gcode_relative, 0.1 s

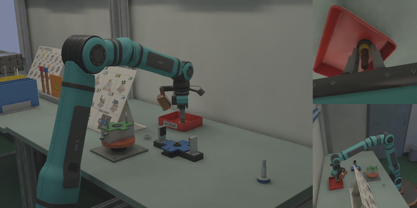R 776 146 32, 0 0 -100, -66 -75 0, 27. Camera -416 -1111 584, 62 74 -26, 76 -65 -4

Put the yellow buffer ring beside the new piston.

G91 G1 X0.3 Y-0.1 Z8.6 A0.0 B0.0 C0.0 S0.0
